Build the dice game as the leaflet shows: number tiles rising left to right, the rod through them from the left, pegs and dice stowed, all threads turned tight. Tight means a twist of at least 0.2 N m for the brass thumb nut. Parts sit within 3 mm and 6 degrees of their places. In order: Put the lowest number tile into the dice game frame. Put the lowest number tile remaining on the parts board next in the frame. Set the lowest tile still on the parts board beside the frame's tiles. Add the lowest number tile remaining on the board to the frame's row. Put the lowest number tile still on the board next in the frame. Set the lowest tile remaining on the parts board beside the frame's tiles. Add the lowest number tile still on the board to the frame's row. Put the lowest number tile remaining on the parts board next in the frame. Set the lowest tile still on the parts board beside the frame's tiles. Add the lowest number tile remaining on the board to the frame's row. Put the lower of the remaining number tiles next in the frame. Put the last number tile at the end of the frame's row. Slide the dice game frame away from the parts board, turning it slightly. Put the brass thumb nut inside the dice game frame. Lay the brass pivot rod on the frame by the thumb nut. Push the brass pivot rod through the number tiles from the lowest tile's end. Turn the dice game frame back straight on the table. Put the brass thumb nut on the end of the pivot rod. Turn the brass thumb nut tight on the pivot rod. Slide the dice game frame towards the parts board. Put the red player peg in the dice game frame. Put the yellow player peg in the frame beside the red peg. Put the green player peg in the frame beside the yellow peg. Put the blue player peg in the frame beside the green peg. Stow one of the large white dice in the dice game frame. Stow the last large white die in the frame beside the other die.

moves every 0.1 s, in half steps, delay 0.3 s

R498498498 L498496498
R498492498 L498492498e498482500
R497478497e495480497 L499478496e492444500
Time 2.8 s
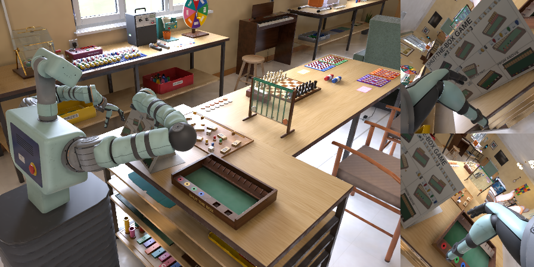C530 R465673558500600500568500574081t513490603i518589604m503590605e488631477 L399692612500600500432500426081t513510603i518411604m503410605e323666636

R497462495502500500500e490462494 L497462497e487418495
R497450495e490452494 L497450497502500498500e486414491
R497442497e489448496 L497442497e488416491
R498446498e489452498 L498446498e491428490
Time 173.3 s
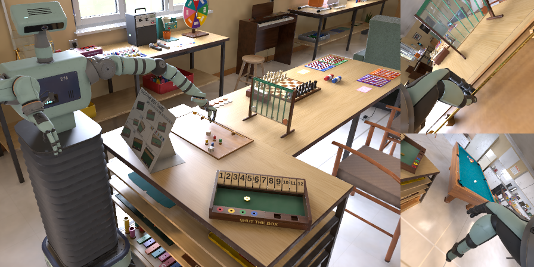C530 R381646485500600500568500427081t513490603i520589604m505590605e295602474 L520734700500600500426500432003t513470605i520455606m506454606e447642675

hold
hold
hold
hold
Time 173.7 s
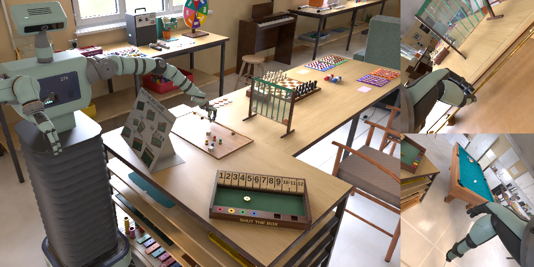C530 R381646485500600500568500427081t513490603i520589604m505590605e295602474 L520734700500600500426500432002t513469605i520455606m506455606e447642676

hold
hold
L496494501
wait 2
L498494498
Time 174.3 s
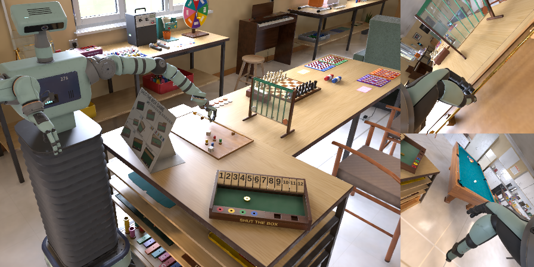C530 R381646485500600500568500427081t513490603i520589604m505590605e295602474 L520734700500600500426500432002t513469605i520455606m506455606e447642676

Lt500494498i500503499m499503498
L498498500t500498500i500501500m500501500
Lt500501500i500499500m500499500
L498498498t500501500i499499500m500499500
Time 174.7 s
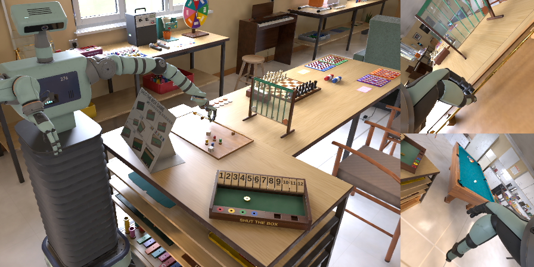C530 R381646485500600500568500427081t513490603i520589604m505590605e295602474 L520733700500600500426500432002t513469605i520455606m506455606e447642676

Lt500502500i500498500m500498500
Lt500502500i500497500m500497500
Lt500505500i500494500m500493500
Lt500504499i500494499m500493499
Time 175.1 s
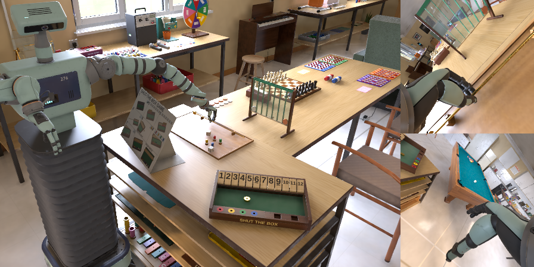C530 R381646485500600500568500427081t513490603i520589604m505590605e295602474 L520734700500600500426500432004t513471605i520454606m506454606e447642676

Lt500502499
L496498501m499498500
Lm499500500
hold
